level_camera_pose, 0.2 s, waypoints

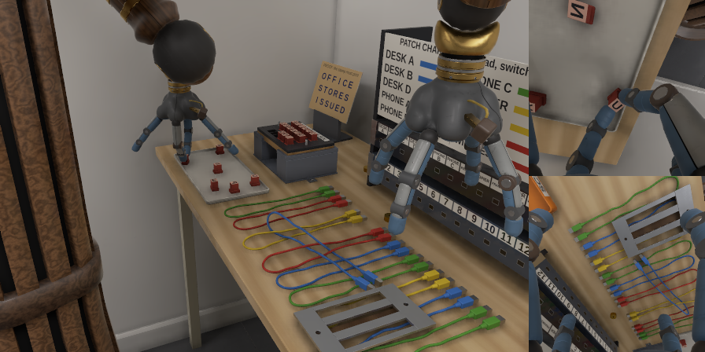R 259 333 647, 0 100 0, -69 0 73, 195, tips 0 -110 179, 109 0 179, 0 109 179, -109 0 179. L -224 513 1268, 0 100 0, -10 0 -99, 15, tips 0 17 179, 142 0 161, 0 -17 179, -139 0 163. Camera 550, 0 42 91, 100 0 0
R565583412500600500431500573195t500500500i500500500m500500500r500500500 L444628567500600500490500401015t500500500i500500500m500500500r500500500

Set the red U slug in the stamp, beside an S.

L444625567500600500490500400000t500498499i500500501m500503498r501500500
